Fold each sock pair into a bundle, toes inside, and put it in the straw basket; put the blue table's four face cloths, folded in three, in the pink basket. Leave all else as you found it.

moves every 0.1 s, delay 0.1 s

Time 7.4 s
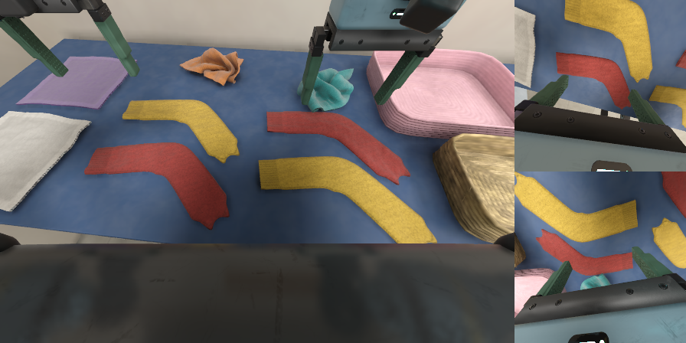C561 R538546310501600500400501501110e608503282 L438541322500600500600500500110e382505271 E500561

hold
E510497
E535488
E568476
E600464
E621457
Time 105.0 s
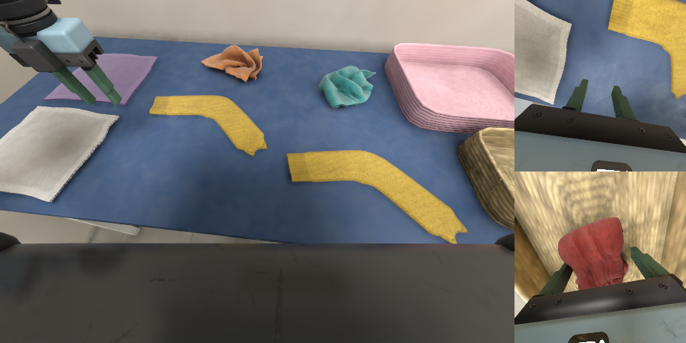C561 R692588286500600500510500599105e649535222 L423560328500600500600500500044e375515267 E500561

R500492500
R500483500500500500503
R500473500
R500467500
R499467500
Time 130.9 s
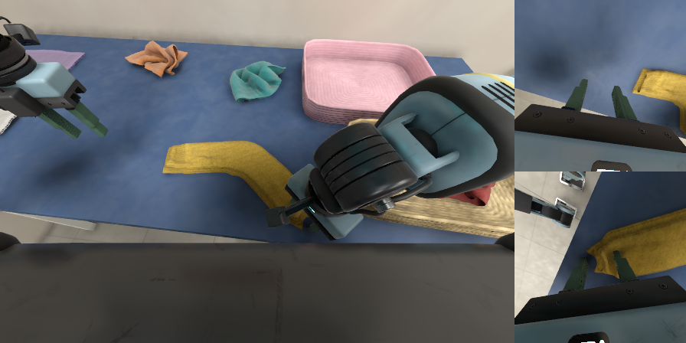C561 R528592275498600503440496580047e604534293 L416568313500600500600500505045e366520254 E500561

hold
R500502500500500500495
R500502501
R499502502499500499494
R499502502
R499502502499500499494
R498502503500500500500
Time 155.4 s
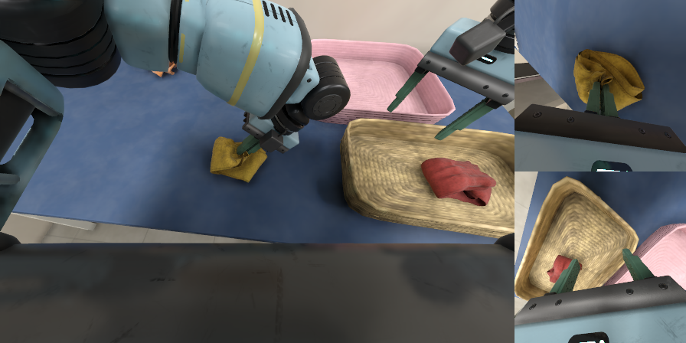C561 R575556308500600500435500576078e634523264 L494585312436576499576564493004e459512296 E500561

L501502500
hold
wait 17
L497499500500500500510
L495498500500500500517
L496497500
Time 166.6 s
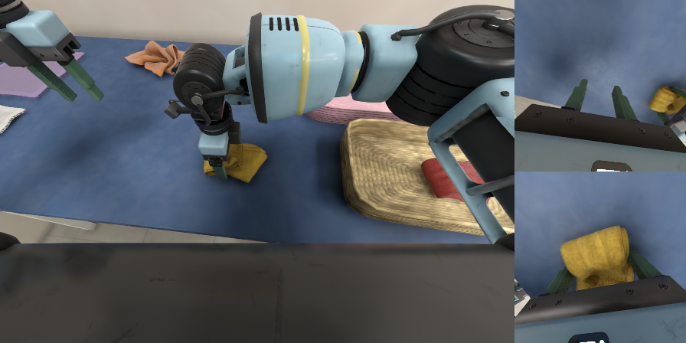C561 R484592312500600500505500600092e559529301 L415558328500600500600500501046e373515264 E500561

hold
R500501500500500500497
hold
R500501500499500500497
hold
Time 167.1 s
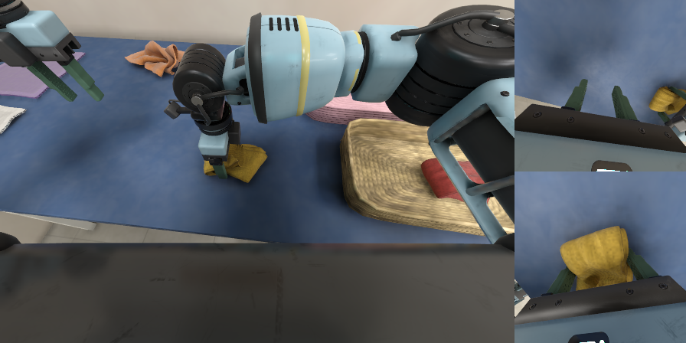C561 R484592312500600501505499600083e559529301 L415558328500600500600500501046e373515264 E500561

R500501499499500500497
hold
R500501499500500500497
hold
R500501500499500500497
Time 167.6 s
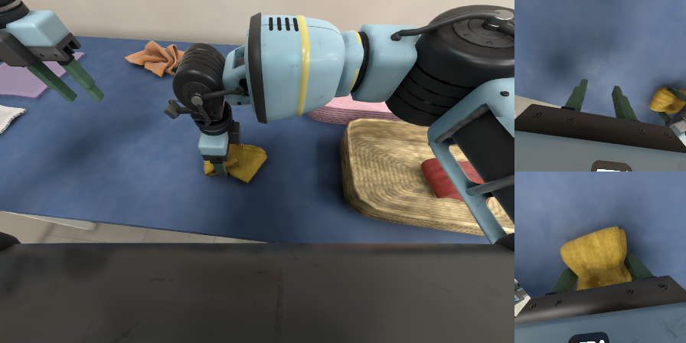C561 R484592311500600501505499600077e559529301 L415558328500600500600500501046e373515264 E500561

hold
R500501500499500500497
hold
R501501499500500500497
hold
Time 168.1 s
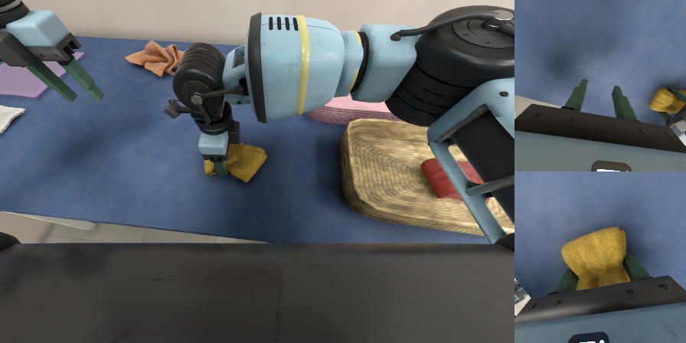C561 R484592312500600500505500600068e559529301 L415558328500600500600500501046e373515264 E500561

R500501500499500500497
hold
R500501500499500500497
hold
R500502499500500500497
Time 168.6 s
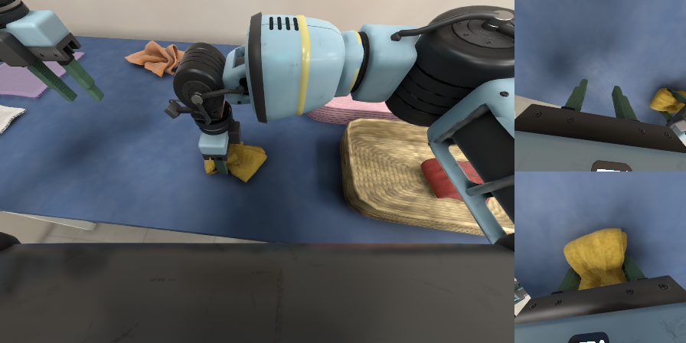C561 R484592312500600500505500600062e559529301 L415558328500600500600500501046e373515264 E500561

hold
R500501500499500500497
R500501500
R500502499500500500497
R500502499500500500500
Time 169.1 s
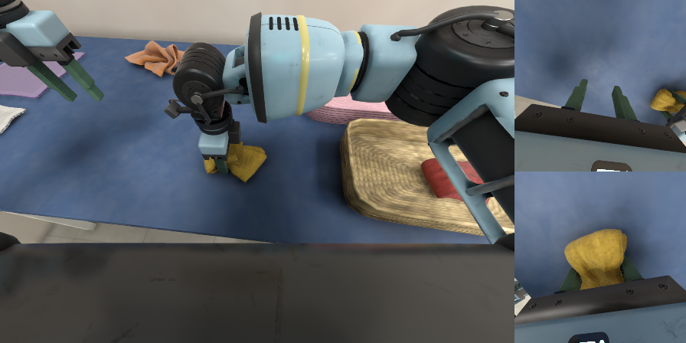C561 R484592312500600500505500600054e559529301 L415558328500600500600500501046e373515264 E500561

R500501500499500500497
hold
R500501500499500500497
hold
R500502499500500500497
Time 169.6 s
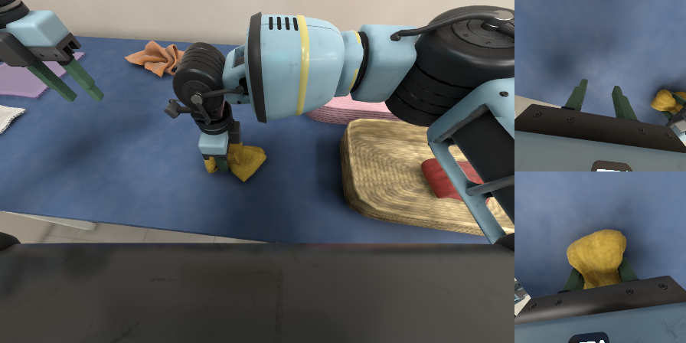C561 R484592312500600500505500600048e559529301 L415558328500600500600500501046e373515264 E500561

hold
R500501499500500500497
hold
R500502500499500500497
hold
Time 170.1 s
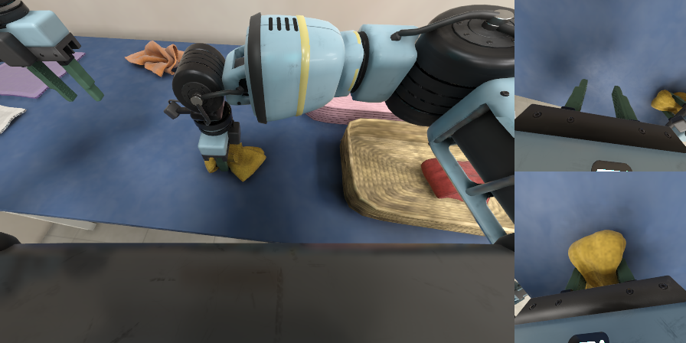C561 R484592311500600501505499600040e559529301 L415558328500600500600500501046e373515264 E500561

R500501500499500500497
Re499498500
R500502499500500500497
hold
R500501500500500500497
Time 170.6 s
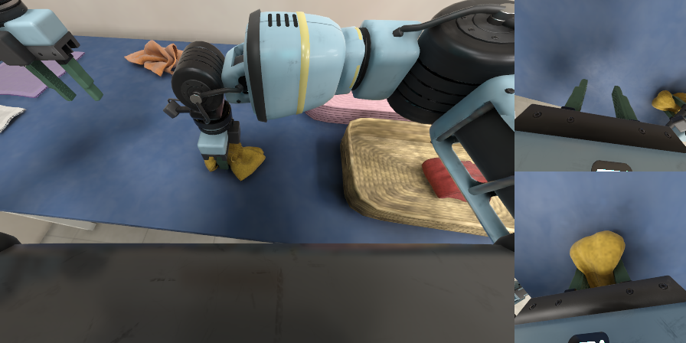C561 R484592311500600500505500600035e559527301 L415557328500600500600500501046e373514264 E500561

hold
R500502500499500500497
hold
R500499500500500500497
R500496500
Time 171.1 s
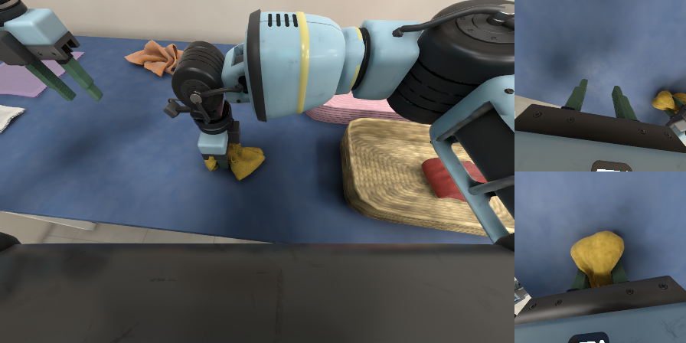C561 R484592311500600500505500600028e559528301 L415557328500600500600500501046e373514264 E500561

R500493500500500500497
R501490500
R501487500
R501486500
R503484499
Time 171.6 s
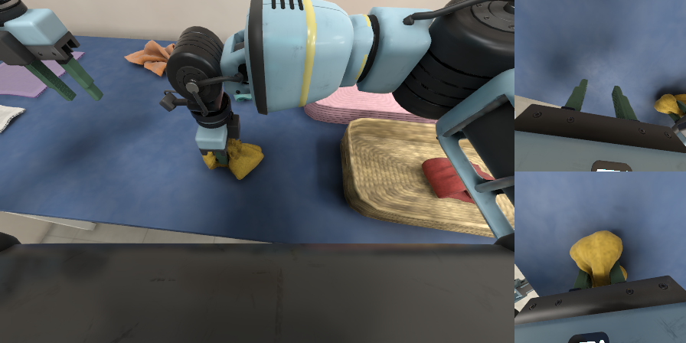C561 R484587311500600500505500600025e560525301 L415557328500600500600500501046e373514264 E500561

R506482499
R509479499
R510477498
R512475498
R513474498
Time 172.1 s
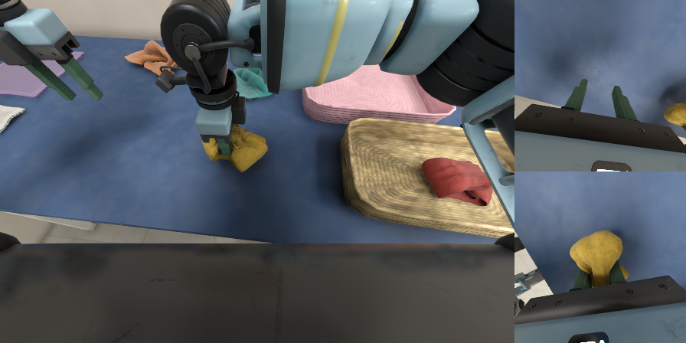C561 R488576311500600500505500600025e563520300 L415557328500600500600500501046e373514264 E500561

R510482499
R504492500
hold
R500500500
hold
hold
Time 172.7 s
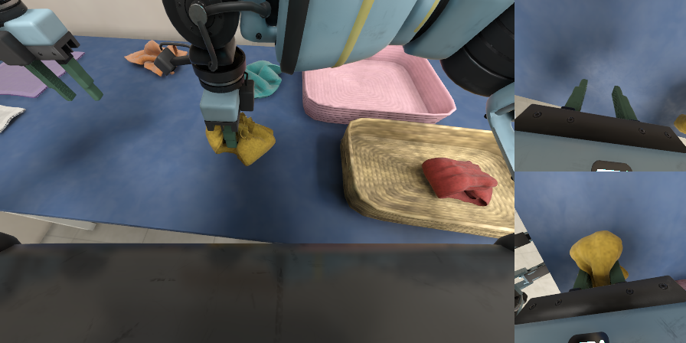C561 R491570310500600500505500600025e567516299 L415557328500600500600500501046e373514264 E500561

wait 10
R515494498
R531487497500501500500e530491496
R538484497e536490494
R537485496e537491492
R537488496
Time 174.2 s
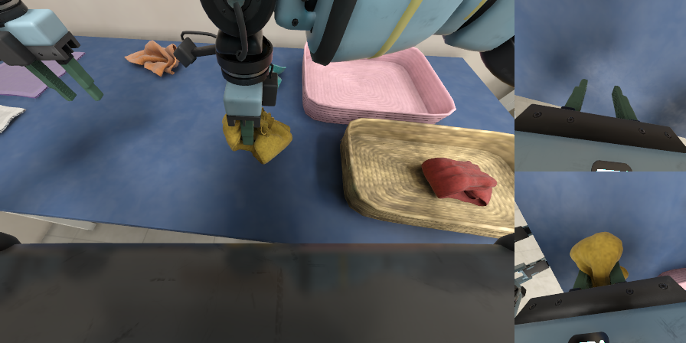C561 R502565309500600500506500600025e578514298 L415557328500600500600500501046e373514264 E500561

R537490496500501500500
R538494495
R538497495
R538499496
R538500496499501499500
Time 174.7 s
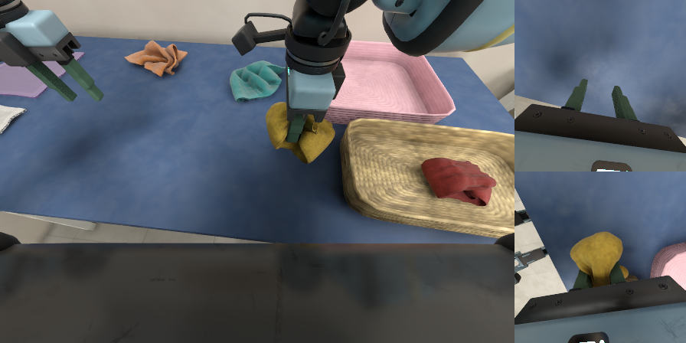C561 R522561307500600500506500600025e597513292 L415558328500600500600500501046e373514264 E500561

R538500495
R538500495500501500500e532502480
R538501495
R538501494500501500500
R538502494
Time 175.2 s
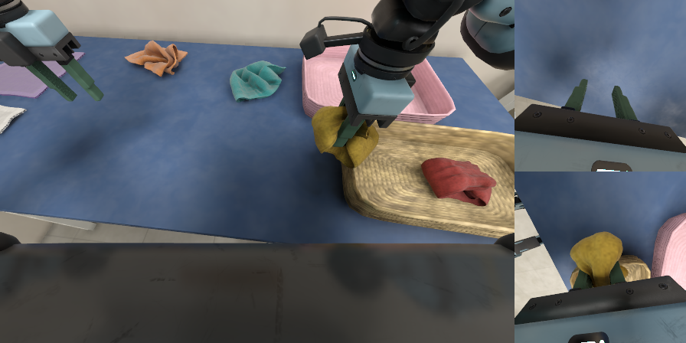C561 R543561304500600500508500600025e616516282 L415557328500600500600500501046e373514264 E500561

R539502495
R539502495500501499500
R539503494e525506471
R539504494e526508468
R536504494500501500500e522507469
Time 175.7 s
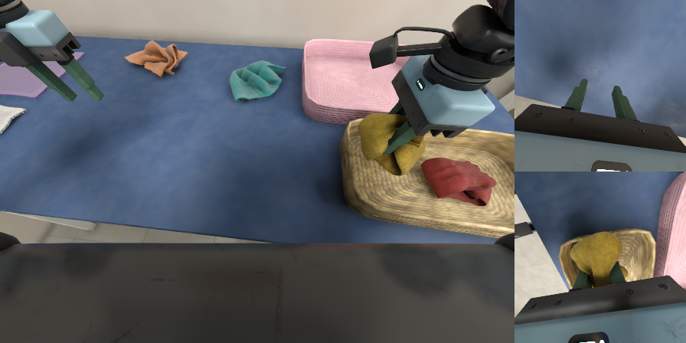C561 R563563300500600500509500600025e632520267 L415558328500600500600500501046e373514264 E500561

R523502496e513506481
hold
hold
hold
R500500500
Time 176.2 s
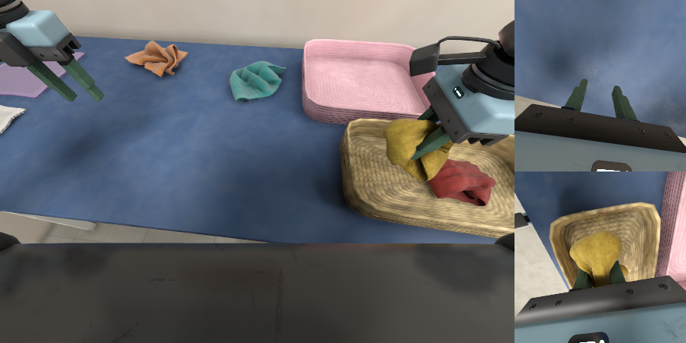C561 R574564299500600500510500599025e638523259 L415558328500600500600500501046e373514264 E500561

hold
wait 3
R500502500
R502513501
R504524502
R504528503
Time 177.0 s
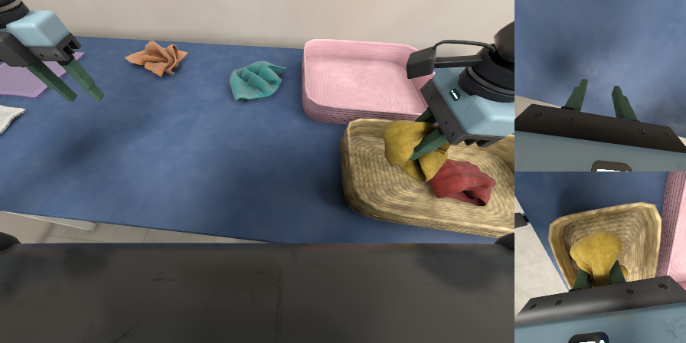C561 R574566299500600500510500599025e638524259 L415558328500600500600500501046e373515264 E500561

R503527502
R502523501
R501520500
R500518500
R500517500
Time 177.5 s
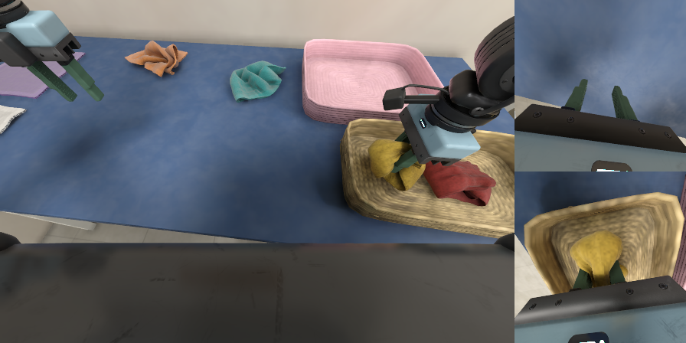C561 R575579300500600500510500599025e639530258 L415558328500600500600500501046e373514264 E500561

R499515500e499502501
R498514500
R497511500
R498509500
R499505500
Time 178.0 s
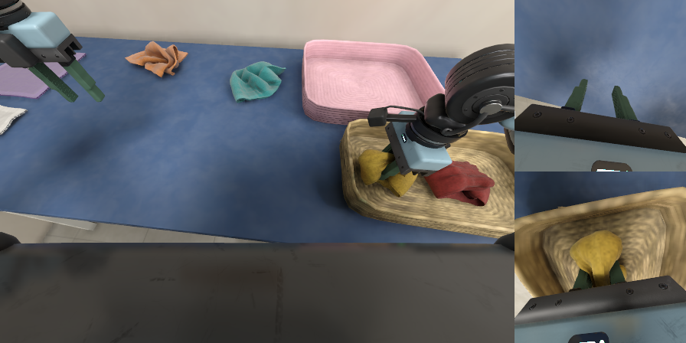C561 R575588300500600500510500599025e639532258 L415558328500600500600500501046e373515264 E500561

hold
R500500500
hold
R500500500500500500520
hold
hold
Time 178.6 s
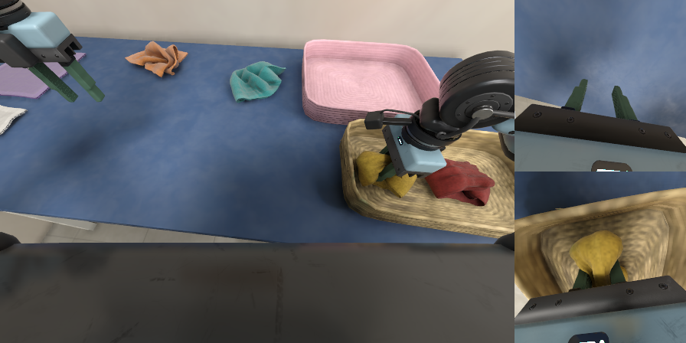C561 R574589300500600500510500599032e639533259 L415558328500600500600500501046e373515264 E500561

hold
R500499500500500500519
hold
R500499500500500500524
R500498500
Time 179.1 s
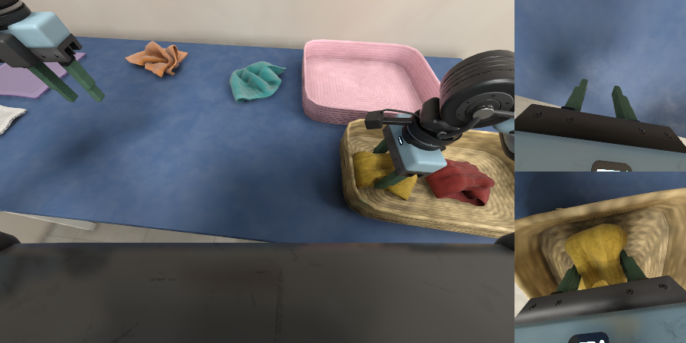C561 R574589300500600500510500599064e639533259 L415558328500600500600500501046e373515264 E500561

R500497501500500500524
R500497500
R500496500500500500509
R500492500
R500488500
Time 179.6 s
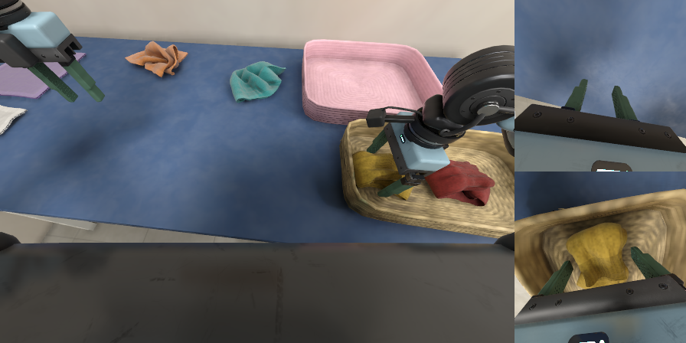C561 R574587300500600500510500599106e639532258 L415558328500600500600500501046e373515264 E500561

R500481500
R500475500
R501473500
R501474501
R502475502e498488500
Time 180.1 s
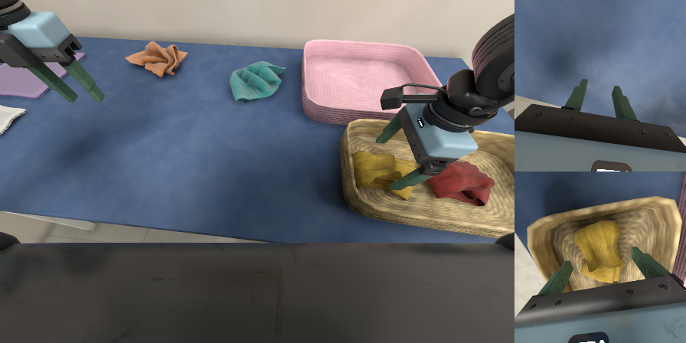C561 R574577300500600500510500599106e639529258 L415558328500600500600500501046e373515264 E500561

R504475502
R506474503
R507473504
R509473504
R509474504
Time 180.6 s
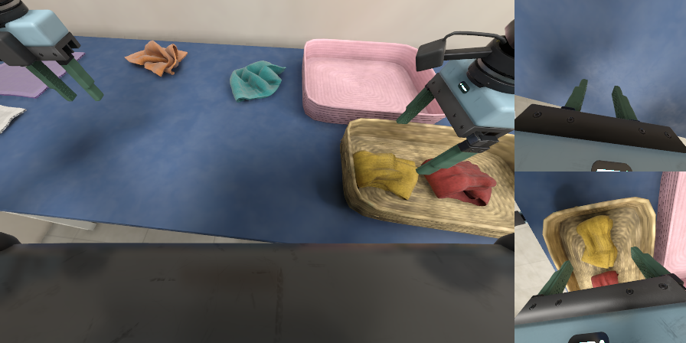C561 R577562301500600500510500599106e638523258 L415557328500600500600500501046e373514264 E500561

R505484503
R501495501
hold
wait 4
R501501500
hold
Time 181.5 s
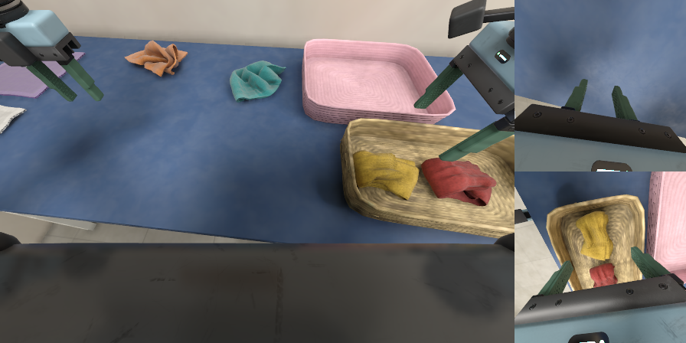C561 R579555302500600500510500599106e638521258 L415558328500600500600500501046e373514264 E500561

R500500500
hold
hold
B502502499
B505507498
B509513497
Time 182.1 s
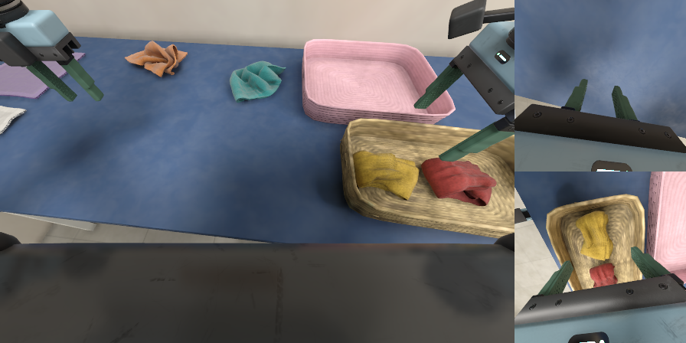C561 R579555302500600500510500599106e638521258 L415557328500600500600500501046e373515264 E500561

B513519495
B516523494
B519527493
B521530492
B523533491
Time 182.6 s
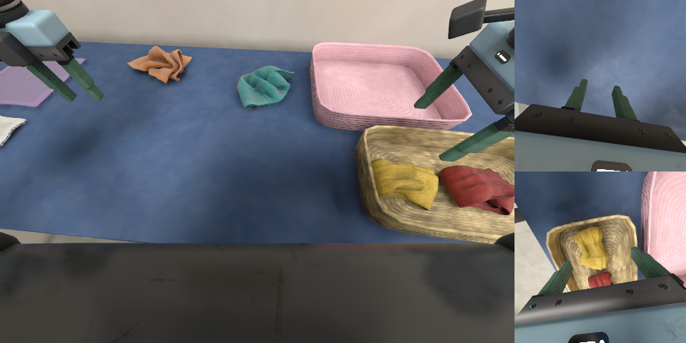C561 R579555302500600500510500599106e639521257 L415557328500600500600500501046e374514262 E500561

B524535490
B525536490
B526537490
B525536490
B524535490
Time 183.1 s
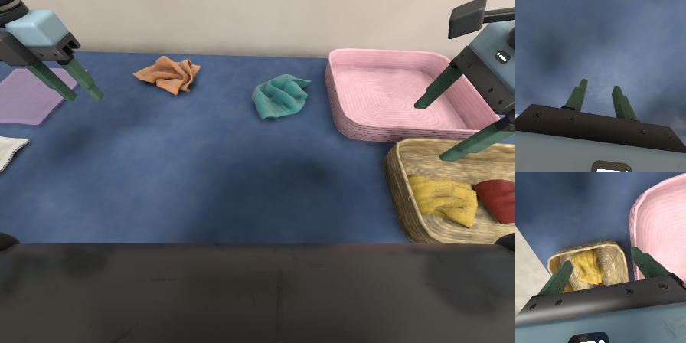C561 R579555302500600500510500599106e640521257 L415557328500600500600500501046e374514262 E500561

B523532491
B521529492
B518526493
B515522494
B512517496
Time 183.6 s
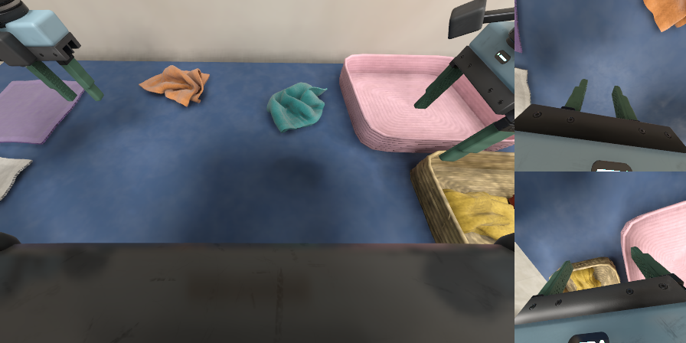C561 R579555302500600500510500599106e639521257 L415558328500600500600500501046e374514262 E500561

B508512497
B504506498
hold
hold
hold
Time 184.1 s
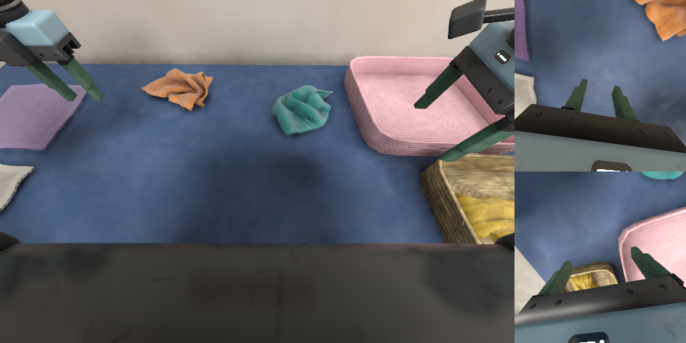C561 R579555302500600500510500599106e638521258 L415558328500600500600500500046e373514264 E500561

hold
hold
hold
hold
R494500519501495500492
R488500537503490500483
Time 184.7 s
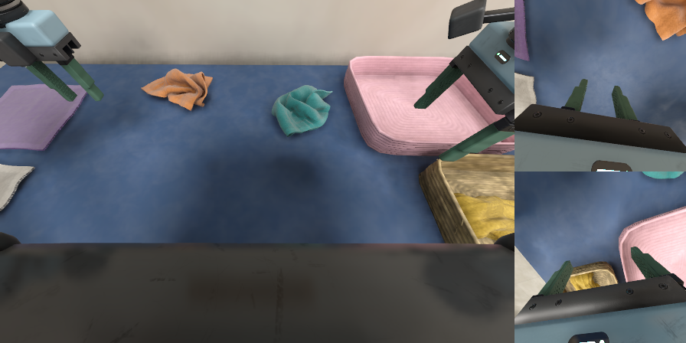C561 R579555302500600500510500599106e638521258 L415558328500600500600500501046e373514264 E500561

R484500545503488499500
R485499544503487499491
R485500543504487500500e478496526
R485500543504488500492e477494524
R485502543505491499500
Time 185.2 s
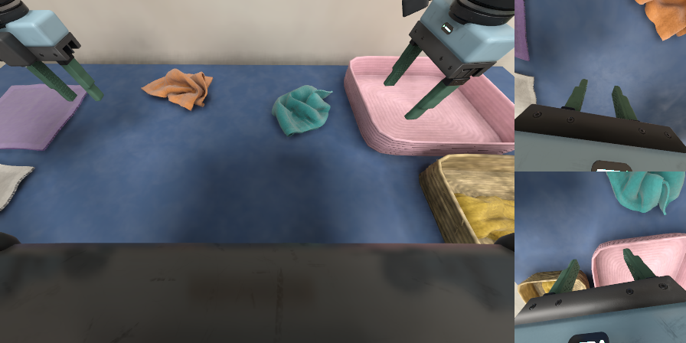C561 R572555324500600505489495599080e628520272 L415558328500600500600500501046e373514264 E500561

R484504544505493499493
R484507543505494499500
R484510542506494499492
R484513542506494500500
R484516541505494500493
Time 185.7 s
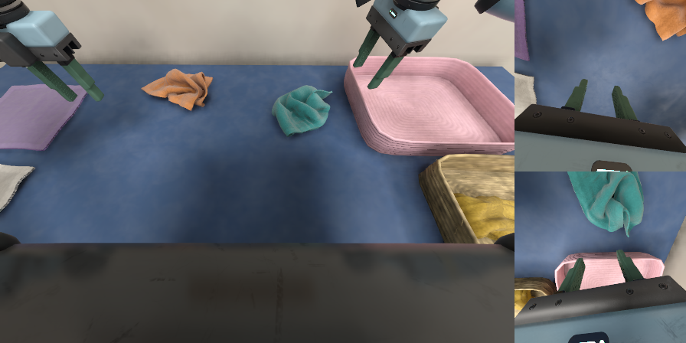C561 R564558347501599513475488596057e614520285 L415558328500600500600500501046e373514264 E500561

R483518541505495499500
R484518538505495499500
R490512524504496499500
R497504509
hold
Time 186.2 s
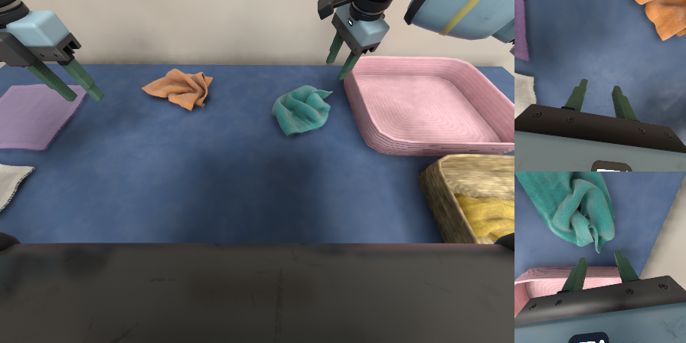C561 R556566366500598520465482592050e600524293 L415558328500600500600500501046e373514264 E500561

hold
R500500500
hold
R501504500500503501494
R502512500499506502500
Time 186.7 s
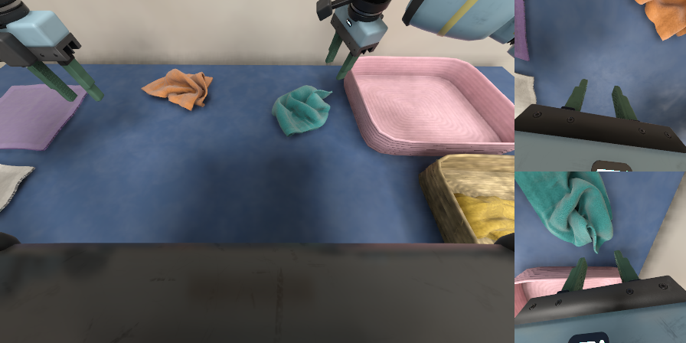C561 R556566366500598521466481592050e600524293 L415558328500600500600500501046e373515264 E500561

R504518500498508502490
R504520501498509502500
R504519501499509502494
R503519500499509501500e502504499
R503515499499507501500e502503499
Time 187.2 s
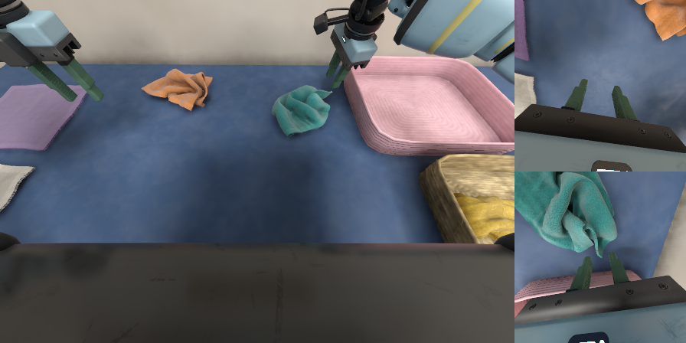C561 R558576367500598518481482596032e601528293 L415558328500600500600500501046e373514264 E500561

R501507500499504501500
hold
hold
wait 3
R500499500
hold
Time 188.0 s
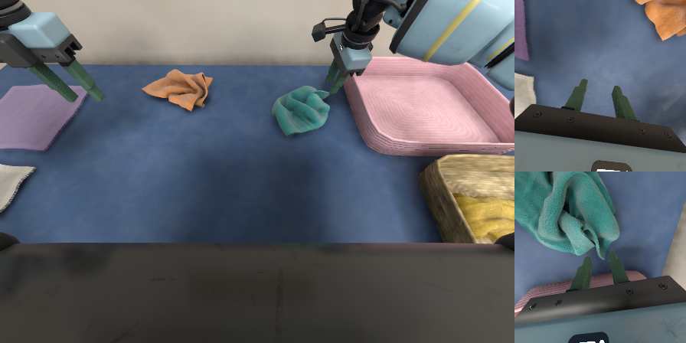C561 R558579367500599517486483598032e601530294 L415558328500600500600500501046e373515264 E500561

hold
hold
R500505501
R499509501
R499512502
R500512502
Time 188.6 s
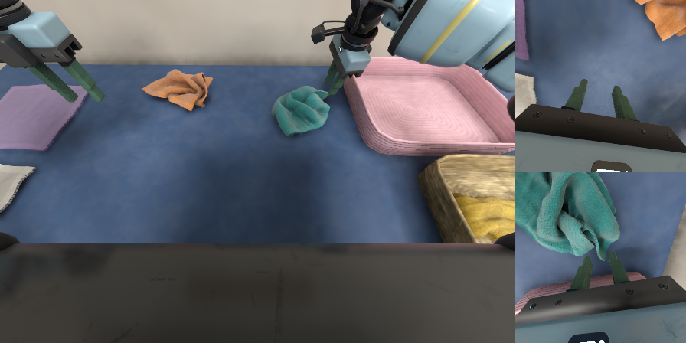C561 R558581367500598517486483598032e601530294 L415558328500600500600500501046e373515264 E500561

R500512502
R500511502
R499512502
R499511502
R499506501
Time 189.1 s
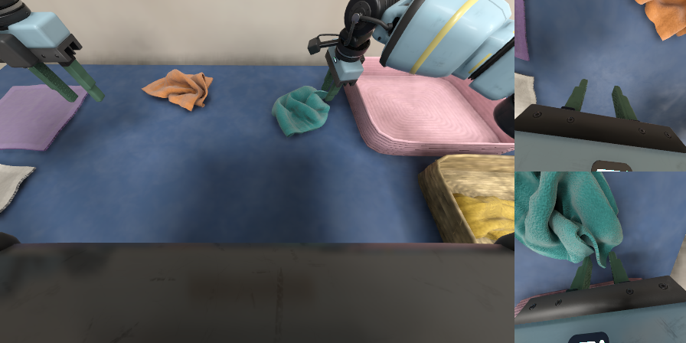C561 R558587368500599517486483598032e600534294 L415558328500600500600500501046e373515264 E500561

hold
R500500500
hold
R500500500500500500468
hold
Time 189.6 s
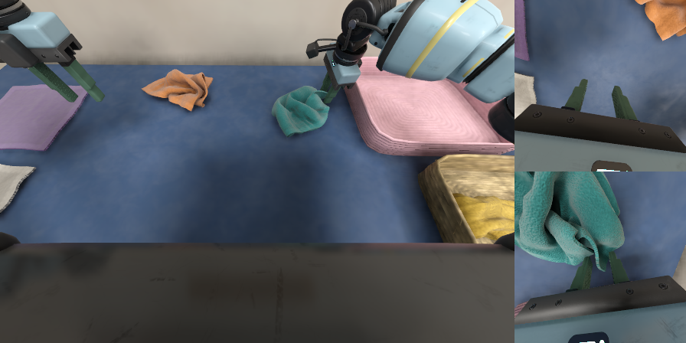C561 R558589368500598517486483598029e600534294 L415558328500600500600500501046e373515264 E500561

hold
hold
hold
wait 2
R496485497501500500500
R493469495501501500500
